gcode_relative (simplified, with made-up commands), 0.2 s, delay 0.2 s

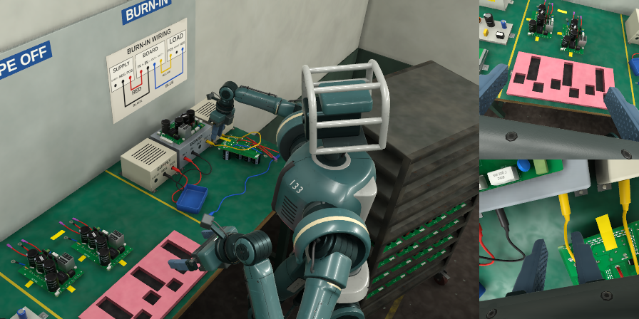R 308 -638 900, 19 1 -98, -58 -80 -12, 29. L 386 215 1185, 63 -50 -59, -62 -78 -1, 110. Base. Camera 364 1038 2116, -7 -78 -62, -100 4 6

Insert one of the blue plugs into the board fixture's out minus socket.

T1 G91 G1 X7.5 Y56.7 Z-1.8 A2.3 B-1.3 C8.3 S32.5
